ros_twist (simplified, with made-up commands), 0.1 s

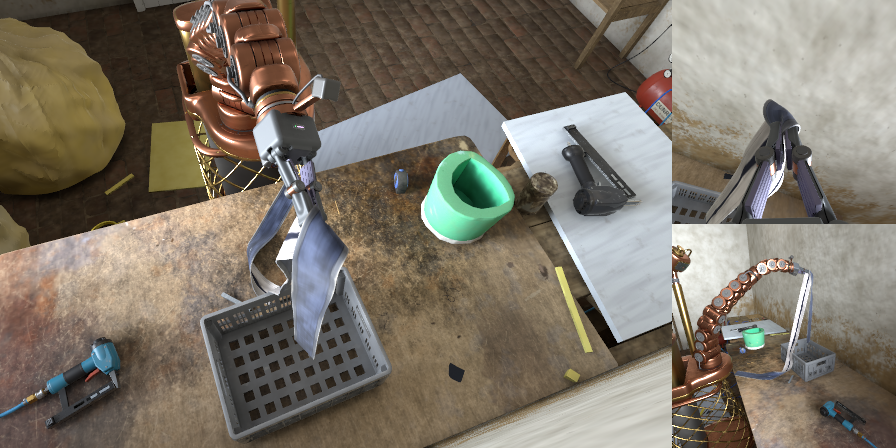R 807 -20 777, 98 -2 -21, 10 -82 56, 2. Camera 1072 -103 1236, -46 20 -87, 34 94 4

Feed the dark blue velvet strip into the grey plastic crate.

twist: {linear: {x: 0.059, y: 0.005, z: -0.215}, angular: {x: 0.01, y: 0.34, z: 0.01}}
gripper: {position: 0.000}
